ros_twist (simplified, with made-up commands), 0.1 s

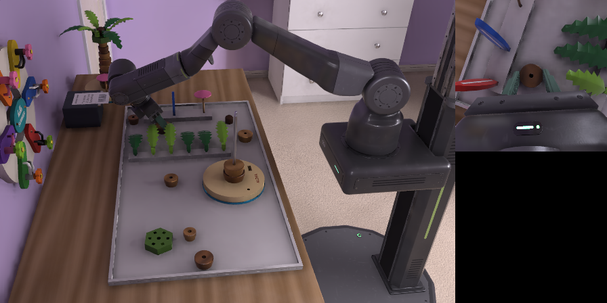R 656 -230 34, -45 -20 -87, -41 91 0, 48. Base. Camera 625 1091 838, -11 -81 -57, -99 12 2

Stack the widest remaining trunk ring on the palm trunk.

twist: {linear: {x: -0.007, y: 0.010, z: 0.138}, angular: {x: 0.01, y: 0.01, z: -0.31}}
gripper: {position: 0.039}
cmd_vel: {linear: {x: 0.000, y: 0.000}, angular: {z: 0.00}}
